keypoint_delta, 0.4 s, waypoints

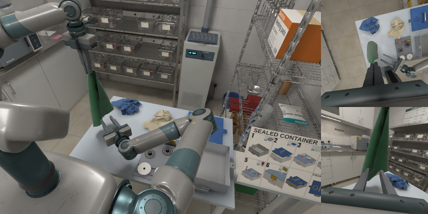R -273 708 664, -57 15 81, 82 1 57, 40. L -324 445 729, 0 100 0, 94 0 -34, 3. Base. Camera 912, 1 68 74, 100 -2 0

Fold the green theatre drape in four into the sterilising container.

R461488485545506540559505513 L499500500505500499497500502 B500500500
